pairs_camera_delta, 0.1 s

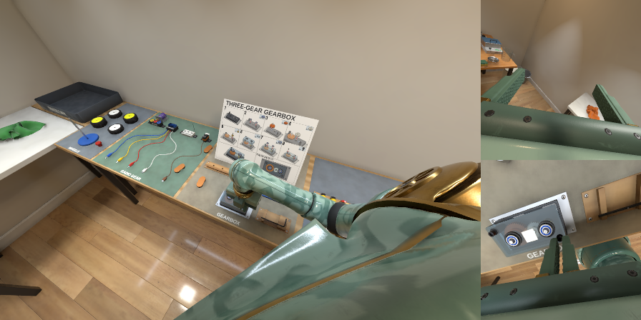R 11 179 613, -1 67 74, 88 36 -32, 7. L -637 208 -145, -97 21 -9, -23 -89 40, 110. Base. Head -31 48. Camera 639, 0 -66 -75

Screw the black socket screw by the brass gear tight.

R: position x=+0 y=+0 z=+1 rotation rx=-0.1 ry=+5.6 rz=+5.9 grip=-7 | L: position x=+1 y=+0 z=-1 | base forward=+0 left=+0 turn_left=+0.0 | head pan=+0.1 tilt=+0.0
